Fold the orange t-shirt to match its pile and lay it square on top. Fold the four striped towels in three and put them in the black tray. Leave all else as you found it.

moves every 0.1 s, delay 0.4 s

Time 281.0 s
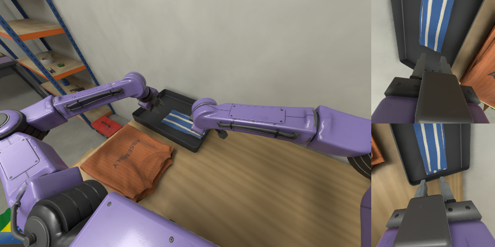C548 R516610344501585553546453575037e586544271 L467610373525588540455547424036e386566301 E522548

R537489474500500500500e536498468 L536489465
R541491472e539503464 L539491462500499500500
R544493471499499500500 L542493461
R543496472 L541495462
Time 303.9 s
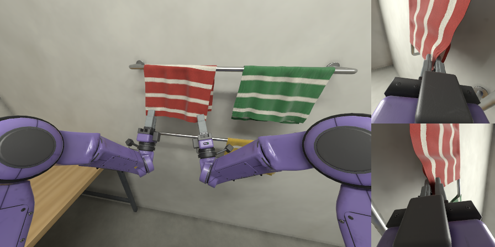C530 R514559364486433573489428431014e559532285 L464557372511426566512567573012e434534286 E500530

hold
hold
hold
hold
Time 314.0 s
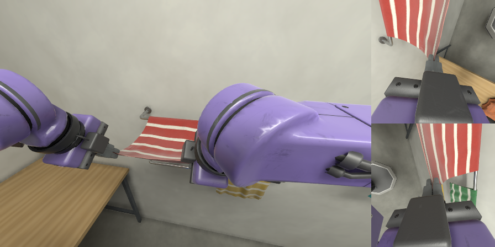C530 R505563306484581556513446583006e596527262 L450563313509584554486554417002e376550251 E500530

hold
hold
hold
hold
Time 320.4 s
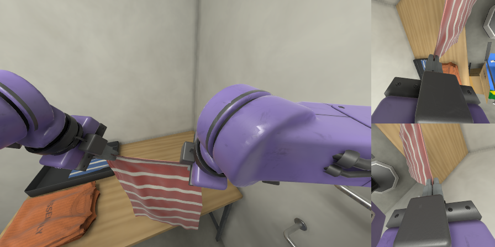C530 R504564305483582554513447584006e596527262 L450563312509585552486553416002e375551250 E500530

B517502544
B514501537
R501500498 B511501530
B509501524
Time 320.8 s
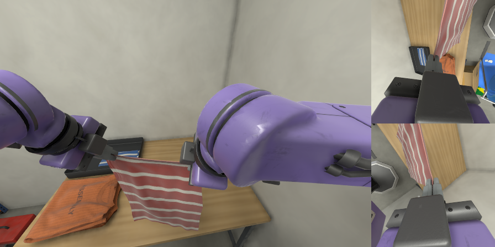C530 R504564305483582554513447584006e595527265 L450563312509585552486553416002e375551249 E500530

L502499499 B506501518
R501499499500501500500 B503501510
B505501504
R501499499 B515501502
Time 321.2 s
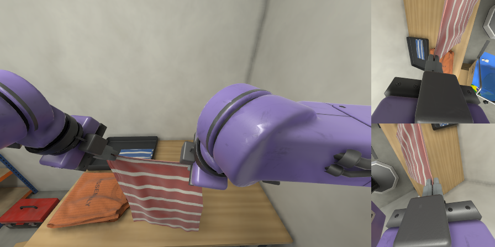C530 R504564305483582554513447584006e596527262 L450563312509585552486553416002e376551250 E500530

B530501499
B544501494
L500504510 B553500491
B555500491
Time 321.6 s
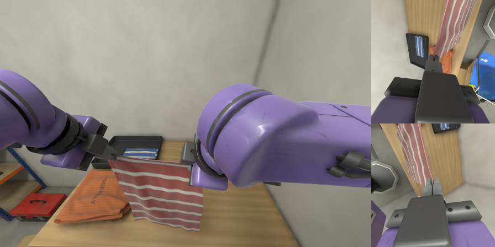C530 R504564305483582555514447584006e596526264 L450563313509585553486553417002e375551252 E500530

B550500491
B539499492
B524499492
hold
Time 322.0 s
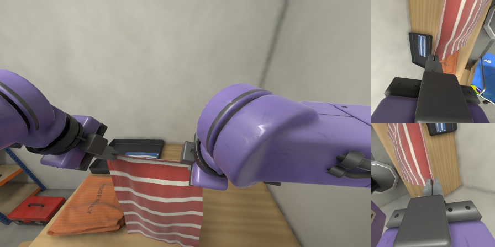C530 R504564305483582555514447584006e596526263 L450563313509584553486554417002e376551252 E500530

hold
hold
hold
hold
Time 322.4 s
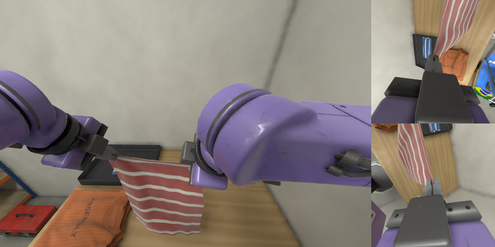C530 R504564305483583554514448584006e596526260 L450564312509585552486553416002e376550249 E500530

hold
hold
hold
hold
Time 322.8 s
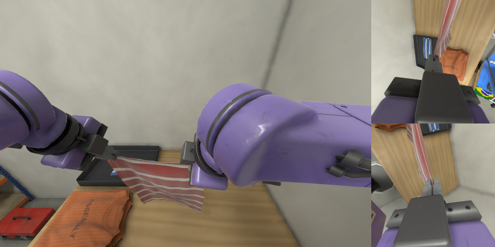C530 R504564305483582555514447584006e596526263 L450563313509585553486553417002e375551252 E500530

hold
hold
B500500500
hold
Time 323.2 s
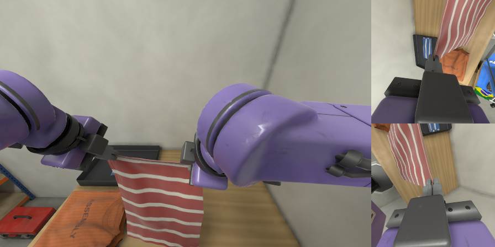C530 R504564305483582554514447584006e596526262 L450563312509585552486553416002e376551251 E500530

hold
B503500507
B509500519
B515500535
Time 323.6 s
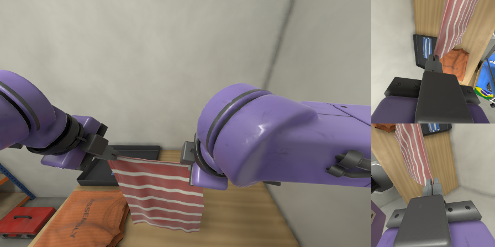C530 R504564305483582554514447584006e596526262 L450563312509585552486553416002e376551251 E500530

R498501504 B521501548
L497501503 B526501559
B530502566
R498500500 B532502571
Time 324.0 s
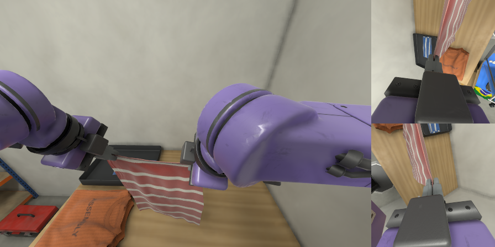C530 R504564305483582555514447584006e596527263 L450563313509585553486553417002e375551252 E500530

B533502573
B532502570
B530502566
B526502558
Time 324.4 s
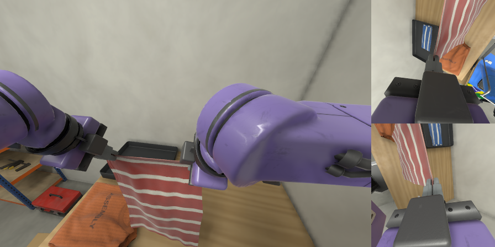C530 R504564305483582554514447584006e596526262 L450563312509585552486553416002e375551251 E500530

B521501547
B515501534
R502499497 B509501520
L502499498 B504500504
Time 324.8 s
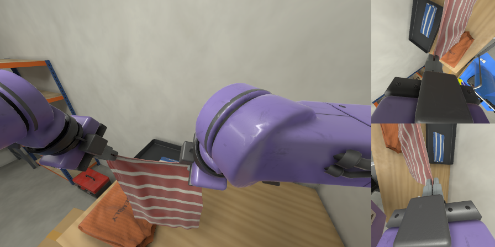C530 R504564305483582554514447584006e596526261 L450563312509585552486553416002e375551250 E500530

B506500486
B514500469
R502501502 L503501503 B522499452
R502502507 B527499439
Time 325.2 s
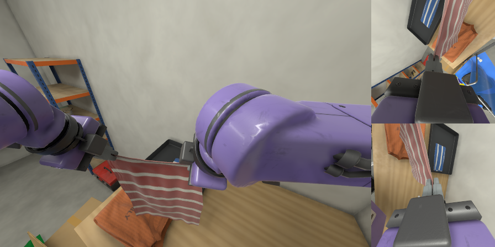C530 R504564305483582554514447584006e596526261 L450563312509585552486553416002e376551250 E500530

B530499434
R503500502 B530498434
B528499437
B523499448
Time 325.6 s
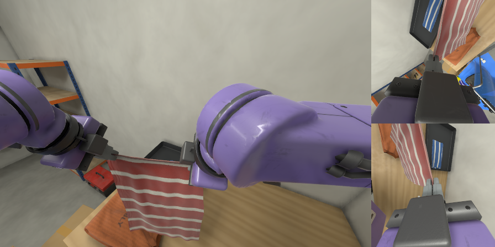C530 R504564305483582555514447584006e598527262 L450563313509584553486554417002e377551257 E500530

B516499464
B508500481
L498499497
R497499496 L497498495
